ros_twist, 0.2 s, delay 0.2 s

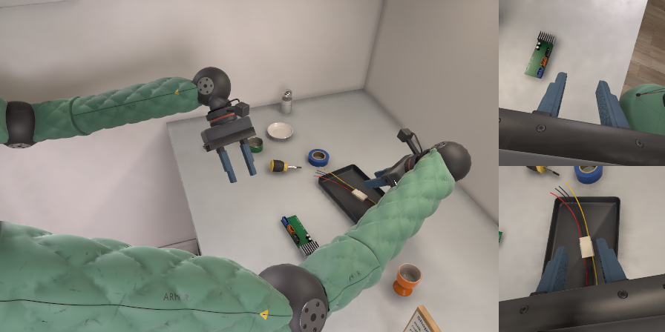R 948 -459 88, 11 67 -73, 99 -16 0, 38. L 686 -231 176, -28 -63 -73, -91 42 -1, 40. Camera 168 -634 804, 59 44 -68, 60 -80 1

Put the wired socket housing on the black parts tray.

right_twist: {linear: {x: -0.008, y: -0.044, z: 0.065}, angular: {x: -0.14, y: 0.04, z: -0.01}}
right_gripper: {position: 0.038}
left_twist: {linear: {x: -0.001, y: -0.001, z: 0.000}, angular: {x: 0.00, y: 0.00, z: 0.00}}
left_gripper: {position: 0.040}
